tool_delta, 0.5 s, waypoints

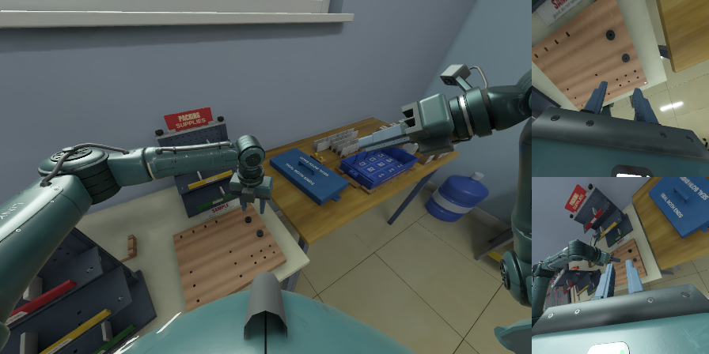R 209 193 313, -61 64 46, 79 50 35, 20. L -39 443 348, -1 100 0, 98 1 -18, 46. Base. Head 0 42. Camera 642, 0 67 74, 100 0 0

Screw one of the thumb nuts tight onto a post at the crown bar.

L552469562500500434500 B500500500
